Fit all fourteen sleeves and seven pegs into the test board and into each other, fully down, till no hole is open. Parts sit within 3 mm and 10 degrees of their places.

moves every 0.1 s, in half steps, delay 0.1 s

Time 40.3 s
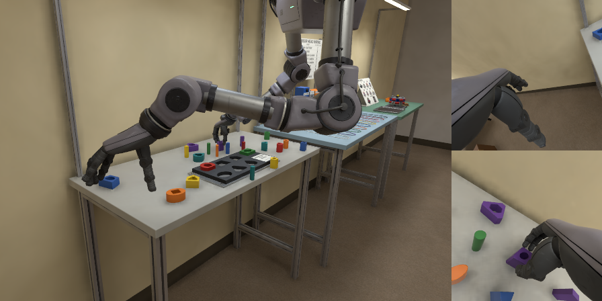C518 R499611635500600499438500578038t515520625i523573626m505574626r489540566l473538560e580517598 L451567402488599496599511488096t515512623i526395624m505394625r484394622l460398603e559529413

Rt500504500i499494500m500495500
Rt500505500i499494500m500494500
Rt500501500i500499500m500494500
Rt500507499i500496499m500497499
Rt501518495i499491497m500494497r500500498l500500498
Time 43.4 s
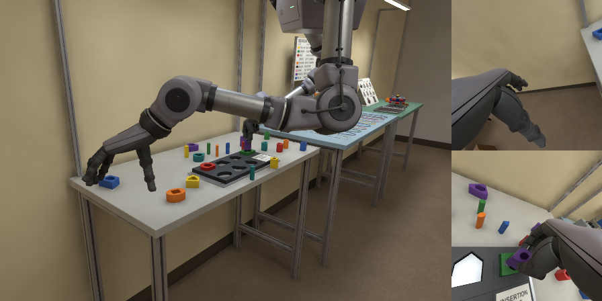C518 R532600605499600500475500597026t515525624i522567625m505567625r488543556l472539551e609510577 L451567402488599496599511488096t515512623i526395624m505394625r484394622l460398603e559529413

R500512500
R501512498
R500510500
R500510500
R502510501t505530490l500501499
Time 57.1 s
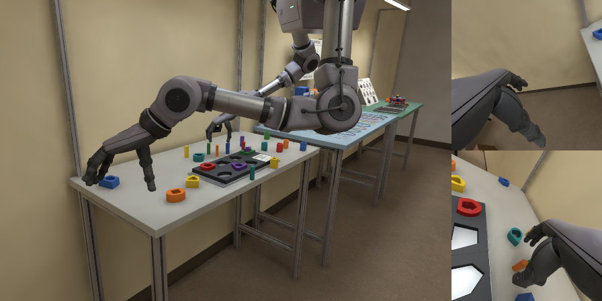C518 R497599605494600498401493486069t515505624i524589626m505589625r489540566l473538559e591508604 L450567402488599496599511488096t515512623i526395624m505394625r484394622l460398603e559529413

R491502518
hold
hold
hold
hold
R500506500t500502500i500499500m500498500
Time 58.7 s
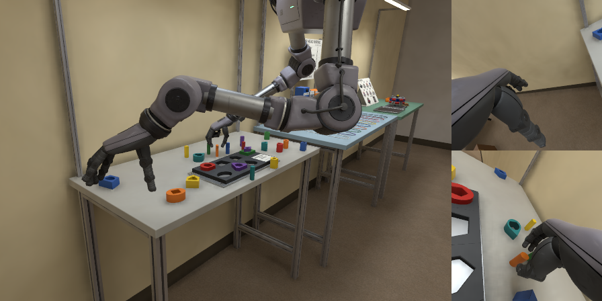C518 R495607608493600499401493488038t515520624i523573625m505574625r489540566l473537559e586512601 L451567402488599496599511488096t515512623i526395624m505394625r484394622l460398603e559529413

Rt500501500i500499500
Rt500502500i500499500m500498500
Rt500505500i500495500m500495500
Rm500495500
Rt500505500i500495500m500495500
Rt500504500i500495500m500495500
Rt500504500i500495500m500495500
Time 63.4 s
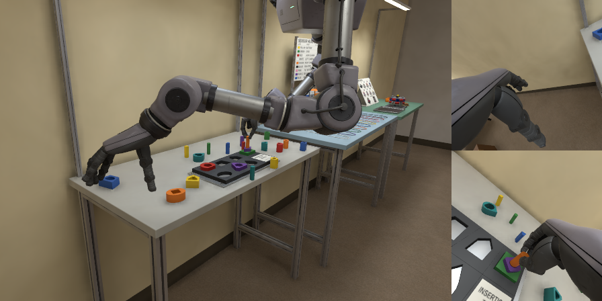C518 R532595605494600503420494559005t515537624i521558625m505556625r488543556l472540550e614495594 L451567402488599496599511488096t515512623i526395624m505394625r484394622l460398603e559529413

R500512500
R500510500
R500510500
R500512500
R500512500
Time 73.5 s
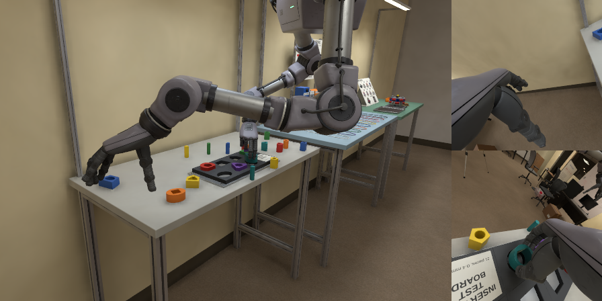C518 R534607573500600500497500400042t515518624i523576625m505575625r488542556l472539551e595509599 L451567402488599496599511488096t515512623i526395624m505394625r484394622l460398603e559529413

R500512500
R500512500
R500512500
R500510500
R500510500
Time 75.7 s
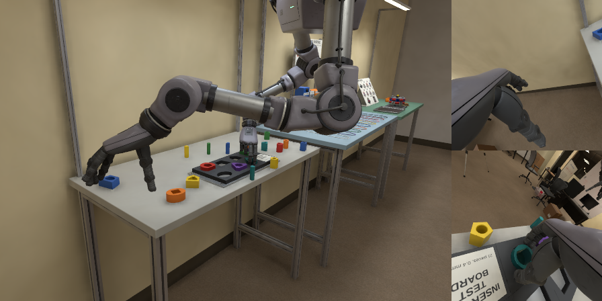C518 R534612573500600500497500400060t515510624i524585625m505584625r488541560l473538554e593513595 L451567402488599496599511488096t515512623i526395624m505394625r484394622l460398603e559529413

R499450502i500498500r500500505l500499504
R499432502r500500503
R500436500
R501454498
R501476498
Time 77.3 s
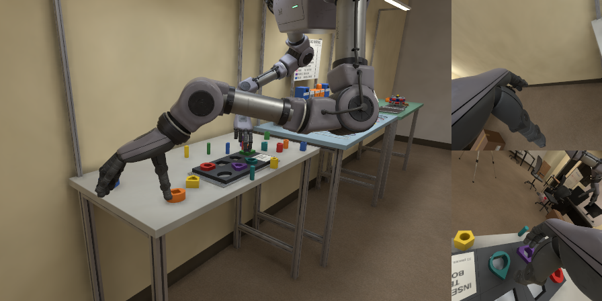C518 R526597568500600500509500400059t515510624i524584625m505584626r489540566l473537559e583502610 L463566389489599495599511500096t515512623i526395624m505394625r484394622l460398603e569529413

B500500576
B500500579
B500500583
B500500584
B500500584
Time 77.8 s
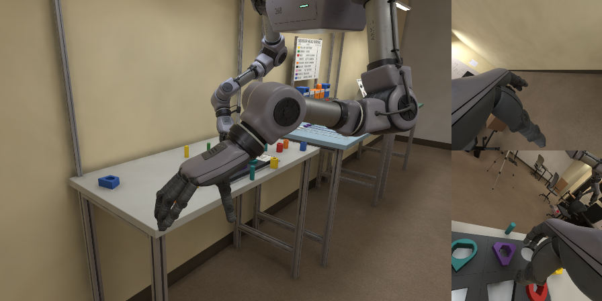C518 R509597555500600500535500406059t515510624i524584625m505584626r489540566l473537559e554502610 L496566365490599492596511526096t515512623i526395624m505394625r484394622l460398603e592529416

B500500582
B500500576
B500500572
B500500566
B500500557
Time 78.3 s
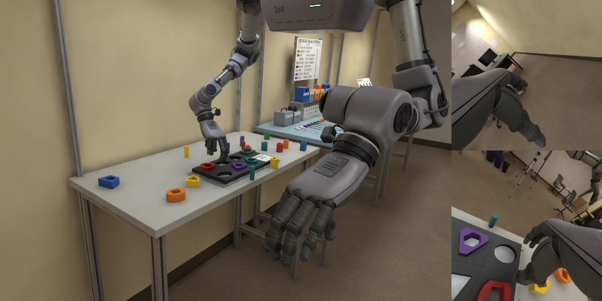C518 R496597536500600500560500420059t515510624i524584625m505584626r489540566l473537559e523502601 L536566350493599490585511552096t515512623i526395624m505394625r484394622l460398603e614529426

B500500547
B500500536
B500500524
B500499513
hold
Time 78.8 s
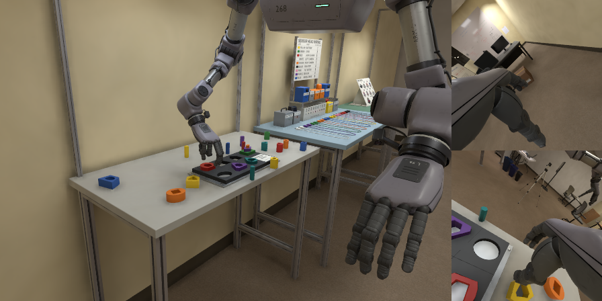C518 R491597524500600500571500430059t515510624i524584625m505584626r489540566l473537559e508502593 L560566347494599489576511564096t515512623i526395624m505394625r484394622l460398603e625529435

hold
hold
hold
hold
R490500488500502500500t500498500i500502500m500502500
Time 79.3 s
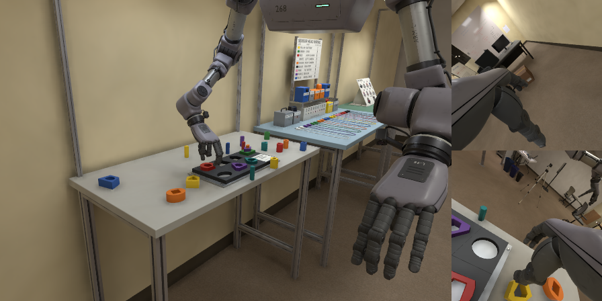C518 R490597524500600500572500431059t515510624i524584625m505584626r489540566l473537559e507501593 L561567347495599489575511565096t515512623i526395624m505394625r484394622l460398603e625529435

R479500476500506500500i500503500m500503500
R463500457500512500500
R450500443500516500500
R436500427500518500500
R428500417500522500500
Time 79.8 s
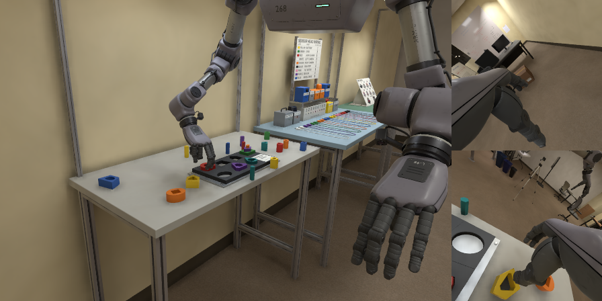C518 R482597514500600500565500424063t515508624i524586625m505587625r489540566l473537559e505507588 L561567347495599489575511565096t515512623i526395624m505394625r484394622l460398603e625529435

R427504414500522500500
R428514417500522500500
R440530432500518500500
R457542452500514500500
R478542473
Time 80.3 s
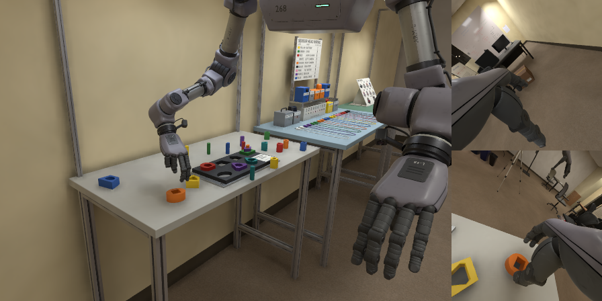C518 R465601495501600500551499414063t515508624i524586625m505587625r489540566l473537559e500521570 L561566347495599489575511565096t515512623i526395624m505394625r484394622l460398603e625529435

R490532488
R498518499
hold
hold
hold
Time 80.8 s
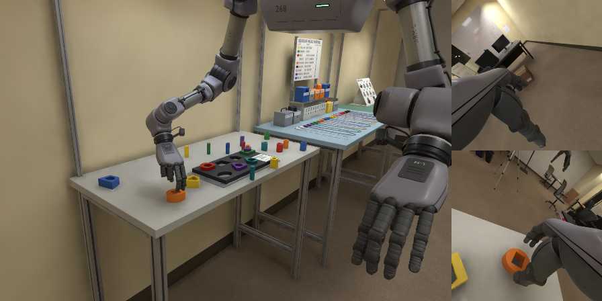C518 R463607493501600500550500413063t515508624i524586625m505587625r489540566l473537559e501525562 L561567347495599489575511565096t515512623i526395624m505394625r484394622l460398603e625529435

R500504500
R500510500499502502500
R500518500
R500524500
R500524500
R500522500
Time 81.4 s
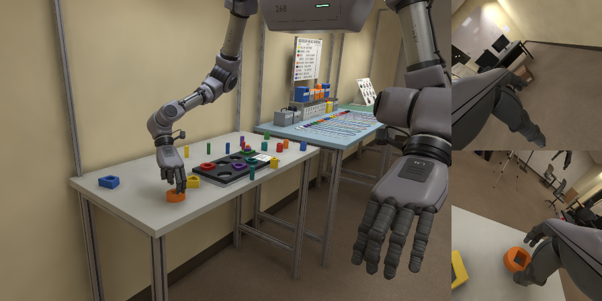C518 R463610493500600500549500413063t515508624i524586625m505587625r489540566l473537559e501526561 L561567347495599489575511565096t515512623i526395624m505394625r484394622l460398603e625529435

R500518500
R500512500
R498506499501500503500
hold
hold
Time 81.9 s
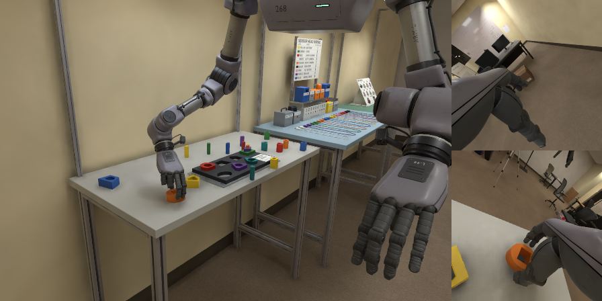C518 R463614492500600500549500413063t515508624i524586625m505587625r489540566l473537559e502527558 L561567347495599489575511565096t515512623i526395624m505394625r484394622l460398603e625529435

hold
Rt500505500i500497500m500496500
Rt500506500i500495500m500495500
Rt500506500m500495500
Rt500505500i500495500m500495500
Rt500504500i500495500m500495500
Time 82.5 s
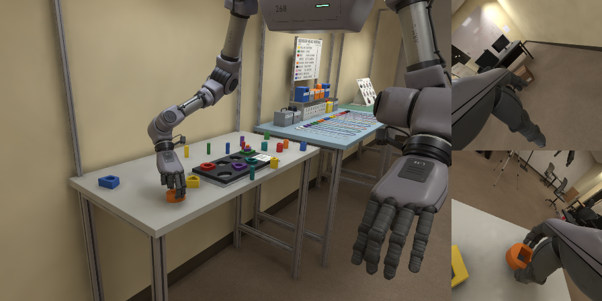C518 R463614492499600500549500413054t515513624i524582625m505582626r489540566l473537559e502527558 L561567347495599489575511565096t515512623i526395624m505394625r484394622l460398603e625529435

Rt500504500i500495500m500495500
Rt500499500i500495500m500499500
Rt501511499i500495500m500495499r500500499l500501499
Rt502525495i499490498m500489496r500500497l500500498
Rt503536490i499485497m500484495l500500497
R502492501t503533490r500500497
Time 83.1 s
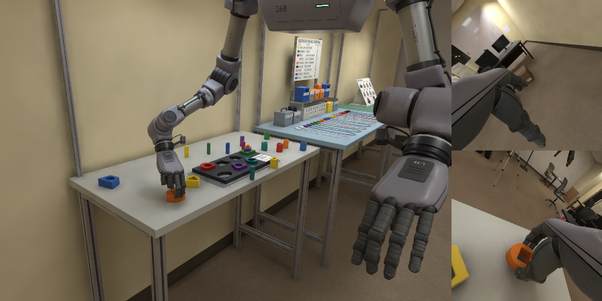C518 R463614493499600500549500413045t515517624i523577626m505577625r489540564l473538558e502527558 L561567347495599489575511565096t515512623i526395624m505394625r484394622l460398603e625529435

R502476501t503534490i499482496m500482495r500500497l500500498
R508456511500498500500t504534490l500500498
R518438522500494500500r500500497l500500498
R539434542501490498500
R558442563499486497500r500501497l500501498
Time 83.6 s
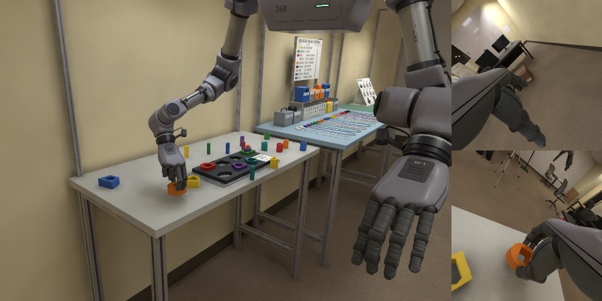C518 R465606495499600500550501414044t514518624i523577625m505577625r489540560l473537555e502524565 L561566347495599489575511565096t515512623i526395624m505394625r484394622l460398603e625529435

R574460580499482497500
R580478590500480500500
R585490590501480498500r500501499l500501498
R581498588499480497500
R582500591499478497500
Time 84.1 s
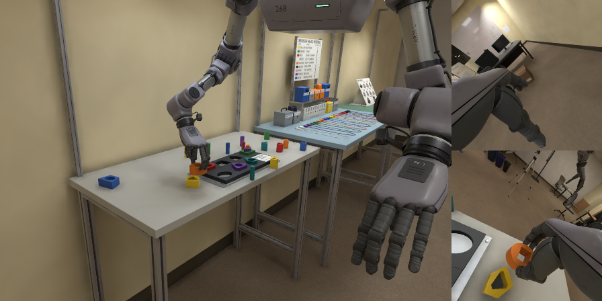C518 R483597514499600500563501422044t514518624i523577625m505577625r488541557l473539552e506508587 L561567347495599489575511565096t515512623i526395624m505394625r484394622l460398603e625529435

R580504590500480500500m500483495r500501499l500501499
R576516581501482498500
R561532565501486498500
R539540542501490498500
R520536522500494500500
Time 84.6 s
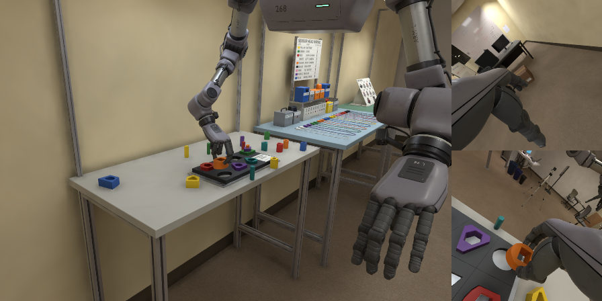C518 R502600535500600500575500433044t514518624i523577625m505577625r488543555l472540550e514497597 L561567347495599489575511565096t515512623i526395624m505394625r484394622l460398603e625529435

R505526507
hold
hold
hold
hold
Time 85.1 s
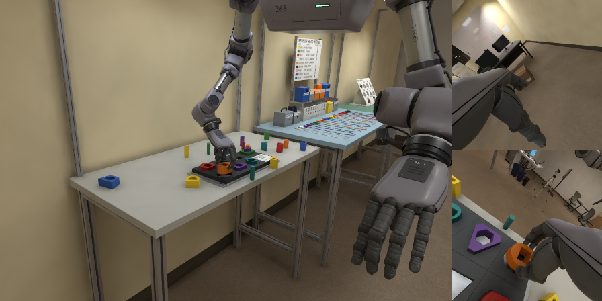C518 R504606538500600500576499435044t514518624i523577625m505577625r488543555l472540550e518500595 L561567347495599489575511565096t515512623i526395624m505394625r484394622l460398603e625529435

R500502500502502501500
R500506500502504501500
R500508500501504503500
R500510500
R500510500
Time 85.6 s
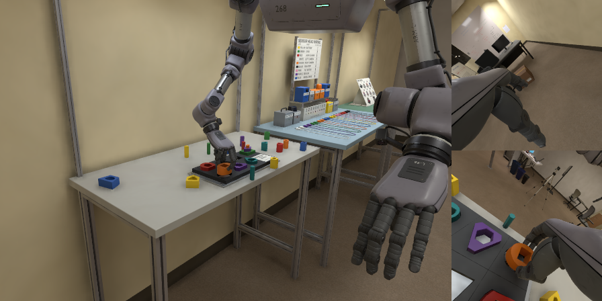C518 R504607538499600500575501434044t514518624i523577625m505577625r488543555l472540550e519500595 L561567347495599489575511565096t515512623i526395624m505394625r484394622l460398603e625529435

R500512500
R500510500
R500510500
R500512500
R500512500
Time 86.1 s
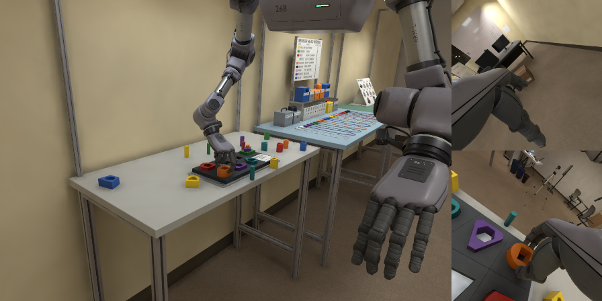C518 R504610538499600500575501434044t514518624i523577625m505577625r488543555l472540550e521502593 L561567347495599489575511565096t515512623i526395624m505394625r484394622l460398603e625529435

R500510500t505534489
R499510502
R499508502
R500504500
hold
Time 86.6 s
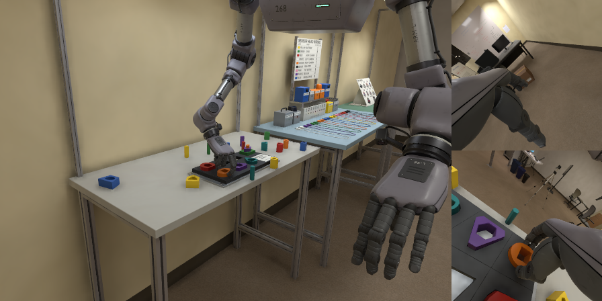C518 R504612538499600500575501434044t515518624i523577625m505577625r488543555l472540550e521505591 L561566347495599489575511565096t515512623i526395624m505394625r484394622l460398603e625529435

hold
Rt503526494i499486498m500487497
R500498500t501509499i500495500m500495499
Rt500499500i500501500m500501500
hold
Ri500501500m500501500
Rt500500499
Rt500498500i500503500m500502500
R499496502t500492500i501506500m500507500r500499503l500499503
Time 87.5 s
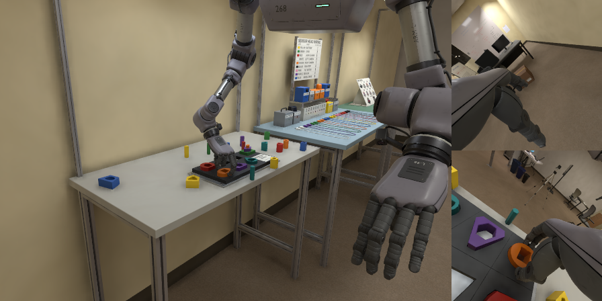C518 R504612538499600500575501434049t515515624i523579626m505579626r488543555l472540550e522505591 L561567347495599489575511565096t515512623i526395624m505394625r484394622l460398603e625529435

R497484501500502500500t500491500i501508500m500509500r500499505l500499504
R489470499500504500500t500495500i500505500m500505500r500499506l500499505
R467456495500512500500i500501500m500501500r500499506l500499505
R443452489500520500500i500498500m500498500r500499505l500499504
R412462484500530500500l500499503
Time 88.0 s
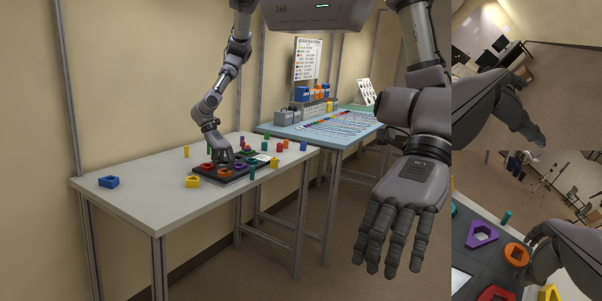C518 R500605537499600501571501429064t515508624i524587626m505587626r489541563l473538557e517500595 L561567347495599489575511565096t515512623i526395624m505394625r484394622l460398603e625529435

R390478478498538499500i500499500m500499500r500499502
R374490474498544499500l500500501
R373496476498546499500
R373500476499546502500
R375500477499544502500
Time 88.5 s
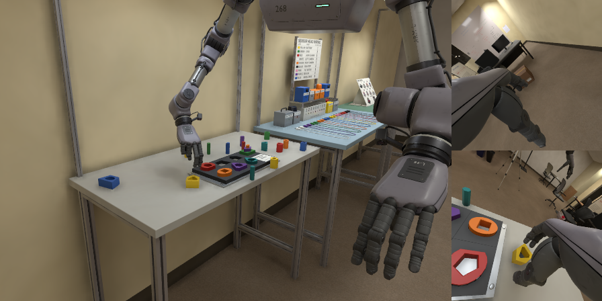C518 R471601532500600501542500409062t515508624i524585626m505585626r489540566l473538559e493493596 L561567347495599489575511565096t515512623i526395624m505394625r484394622l460398603e625529435

R377500478499544502500
R374500479500544500500
R375500477500544500500
R378500476499544502500
R377502478499544502500
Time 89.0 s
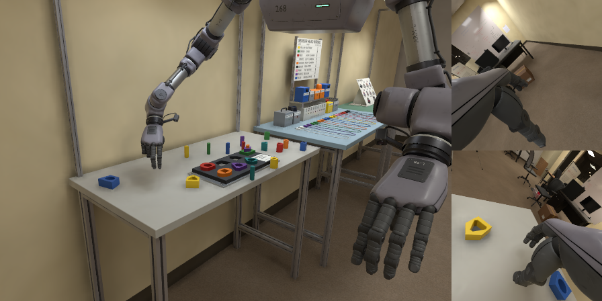C518 R439601526501600500504500400062t515508624i524585626m505585626r489540566l473538559e481496588 L561567347495599489575511565096t515512623i526395624m505394625r484394622l460398603e625529435

R373502476501544503500
R373502476502544501500
R378502476502544501500
R393512482499540502500
R418522485501530503500
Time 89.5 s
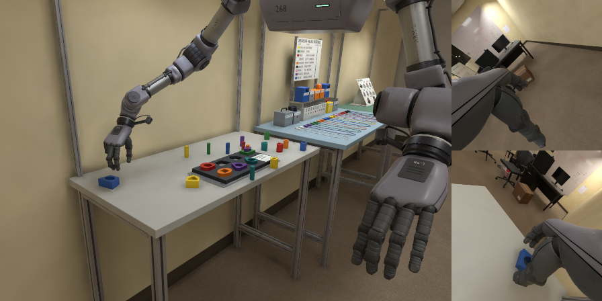C518 R407601520501600500465500406062t515508624i524585626m505585626r489540566l473538559e474506573 L561567347495599489575511565096t515512623i526395624m505394625r484394622l460398603e625529435

R454532490502518501500
R479532494502508501500
R496522500
R502510501
hold
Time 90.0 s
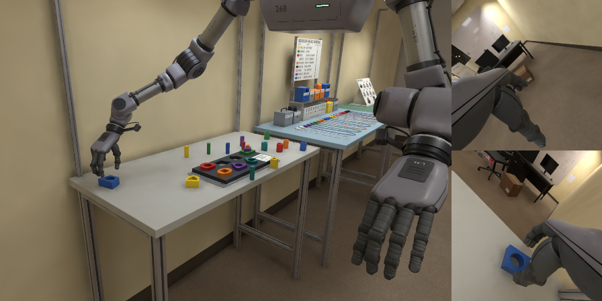C518 R397607518501600500455500411062t515508624i524585626m505585626r489540566l473538559e470513559 L561567347495599489575511565096t515512623i526395624m505394625r484394622l460398603e625529435

hold
R500506500
R500510500
R500518500
R502524501
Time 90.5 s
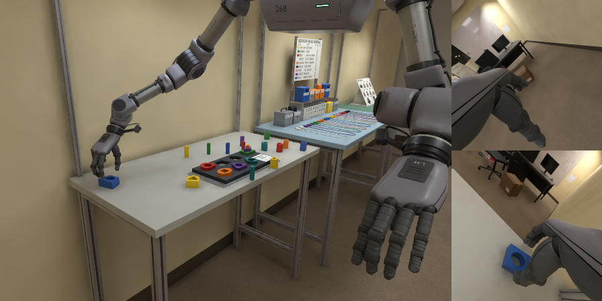C518 R398608518500600500455500411062t515508624i524585626m505585626r489540566l473538559e470513558 L561567347495599489575511565096t515512623i526395624m505394625r484394622l460398603e625529435

R500528500
R500524500
R501518498
R500512500
R500508500
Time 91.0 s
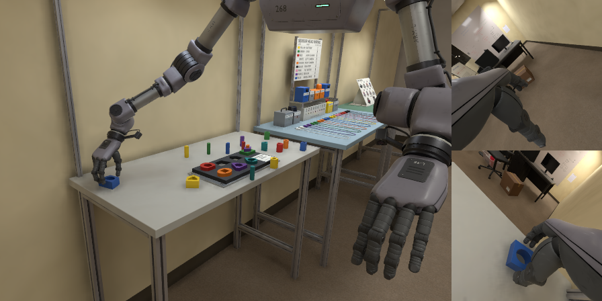C518 R398614518500600500455500411062t515508624i524585626m505585626r489540566l473538559e469515551 L561567347495599489575511565096t515512623i526395624m505394625r484394622l460398603e625529435

hold
R500500500
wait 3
Rt500505501i500497500m500496500
Rt500506501i500496500m500495500
Rt500505500i500496500m500495500
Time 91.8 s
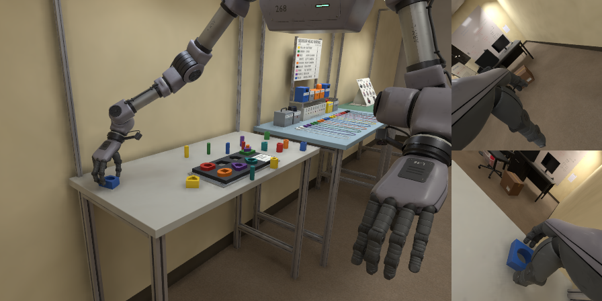C518 R398614518500600500455500411061t515509624i524585626m505584626r489540566l473538559e468515550 L561567347495599489575511565096t515512623i526395624m505394625r484394622l460398603e625529435

Rt500503500i500495500m500495500
Rt500503500i500495500m500494500
Rt500504500i500495500m500494500
Ri499495500m500494500
Rt500499500i499494500m500500499
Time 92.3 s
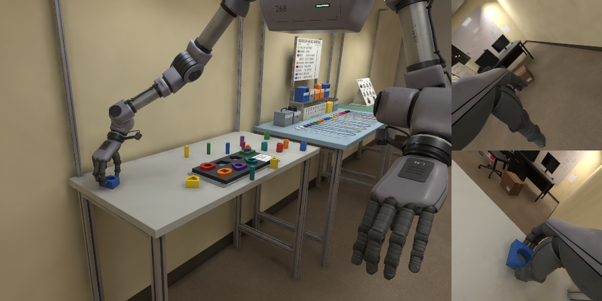C518 R398614518500600500455500411046t515515625i523577626m505576626r489540566l473538559e468515550 L561567347495599489575511565096t515512623i526395624m505394625r484394622l460398603e625529435

Rt500505499i500497499m500497498
Rt501520496i499493498m500491497r500501498l500500498
Rt503533492i499487497m500485496r500500497
Rt503535490i499484496m500483495r500500497l500500497
R500492500t503535490i499482496m500482494r500500497
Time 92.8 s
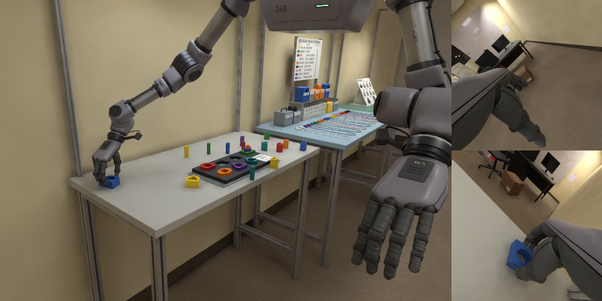C518 R398615518500600500455500411042t515517624i523575625m505574625r489540564l473538558e468515550 L561567347495599489575511565096t515512623i526395624m505394625r484394622l460398603e625529435

R500480500r500500497l500500498
R499462502r500500497l500500498
R500442500r500500497l500500498
R510428494
R522418487r500501498l500501498
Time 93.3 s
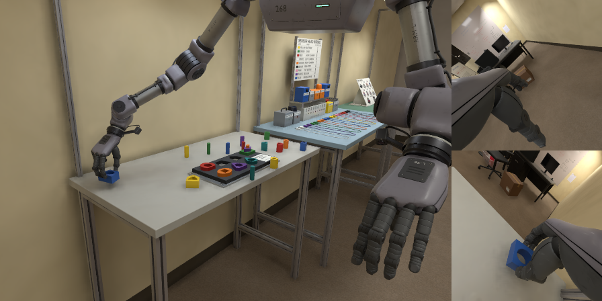C518 R398607518500600500455500411042t514517624i523574625m505574625r489540559l473538554e471513559 L561567347495599489575511565096t515512623i526395624m505394625r484394622l460398603e625529435

R537430476
R549460469
R549486469497500501500t505535489r500501499l500501498
R539498477
R520500488
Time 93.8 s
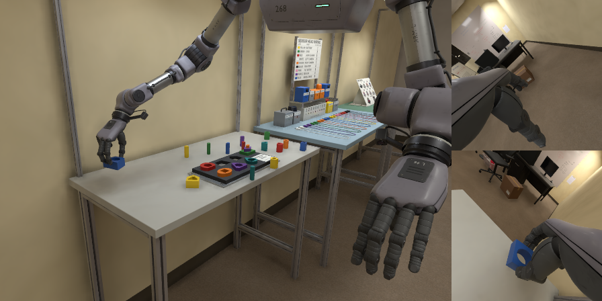C518 R407594512500600500455500411042t514517624i523574625m505574625r488541557l473539552e476507574 L561567347495599489575511565096t515512623i526395624m505394625r484394622l460398603e625529435

R507500495t504534490m500482494r500501499l500501500
hold
hold
hold
B497501497
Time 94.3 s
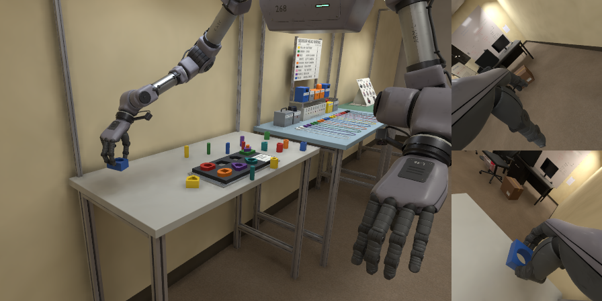C518 R410594511500600500455500411042t515517624i523574625m505574625r488543556l472540551e478508574 L561567347495599489575511565096t515512623i526395624m505394625r484394622l460398603e625529435

B488504488
B475509475
B462514461
B452518451
B444521442
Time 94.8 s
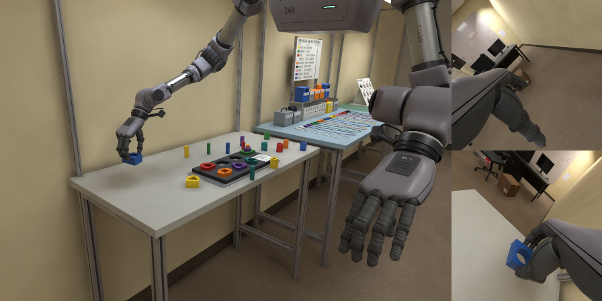C518 R421594529500600500448500415042t515517624i523574625m505574625r488543556l472540551e491508585 L559567354494599489580511559096t515512623i526395624m505394625r484394622l460398603e629529437

B438523437
B438524436
B439524437
B446521444
B453518452
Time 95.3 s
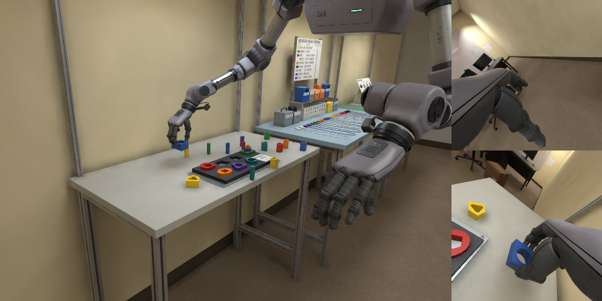C518 R461594576500600500431500428042t515517624i523574625m505574625r488543556l472540551e539508614 L557567375492599491591511540096t515512623i526395624m505394625r484394622l460398603e642529440

B465513463
B476509475
hold
hold
hold
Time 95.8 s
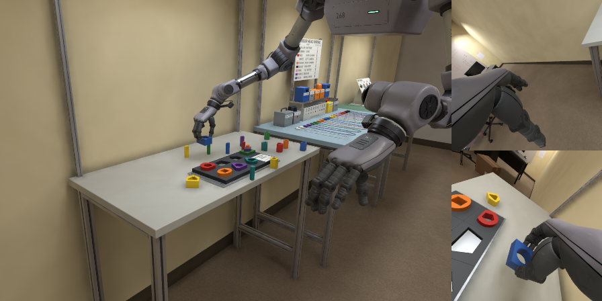C518 R481594593500600500424500435042t515517624i523574625m505574625r488543556l472540551e569508625 L557567384491599492594511531096t515512623i526395624m505394625r484394622l460398603e650529440

R498498499
Rt502534490
hold
hold
R504500497500492500500
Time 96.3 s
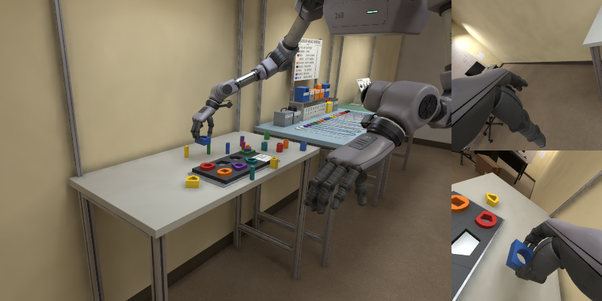C518 R480594592500600500424500435042t514517624i523574625m505574625r488543556l472540551e568508625 L557567383491599492594511531096t515512623i526395624m505394625r484394622l460398603e650529440

R508500493500482500500
R513498487500470500500
R518498482500458500500
R521500477500448500500
R525500472500440500500
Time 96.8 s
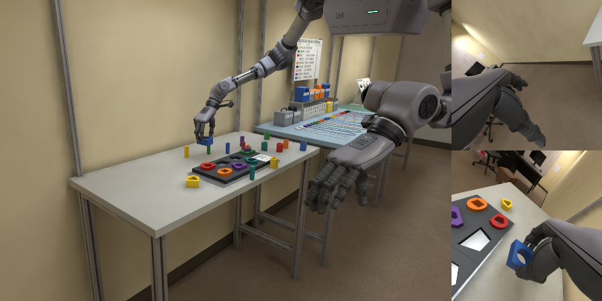C518 R483594589499600500442500418042t514517624i523574625m505574625r488543556l472540551e566507626 L557567383491599492594511531096t515512623i526395624m505394625r484394622l460398603e650529440

R529498470501438498500
R528498471501436498500
R528500471499436497500
R528500471498436499500
R528500471500436500500t505534490
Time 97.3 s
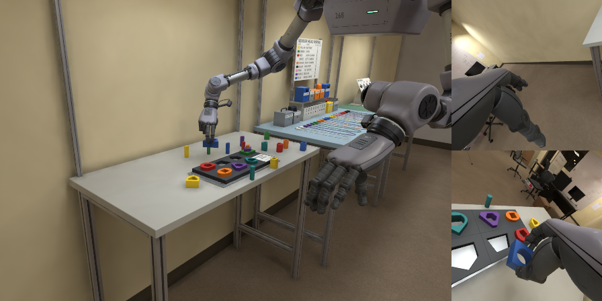C518 R490594582499600500493500400042t514517624i523574625m505574625r488543556l472540551e560509621 L557567383491599491594511531096t515512623i526395624m505394625r484394622l460398603e650529440

R528500471501436498500
R529500470501436498500
R528502471501436498500
R528510471503436499500
R526520471503438499500
